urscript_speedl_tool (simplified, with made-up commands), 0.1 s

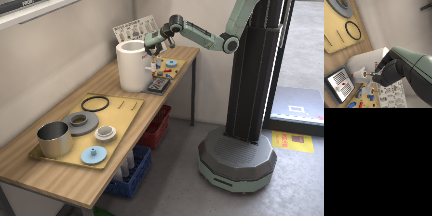R -75 628 1528, -3 86 51, -99 -8 7, 2, tips 20 40 149, 22 69 150, 8 54 76, -13 51 67. Base. Camera 1683, -2 55 83, 100 4 0

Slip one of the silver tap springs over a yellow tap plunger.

speedl(in_tool([0.016, -0.001, 0.027, 0.00, 0.00, 0.00]), a=5)
rq_move(255)
set_thumb([0.000, 0.000, 0.000])
set_index([0.000, 0.000, 0.000])
set_middle([0.000, 0.000, 0.000])
set_ring([0.000, 0.000, 0.000])
set_base([0.000, 0.000, 0.00])
